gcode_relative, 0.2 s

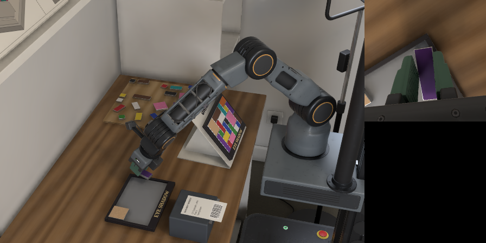R 548 288 68, 43 -19 -88, -39 -92 1, 22. Base. Camera 110 1479 1111, 20 -80 -57, -97 -25 1

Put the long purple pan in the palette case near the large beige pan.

G91 G1 X-10.4 Y46.7 Z-2.7 A0.3 B0.1 C6.0 S0.2
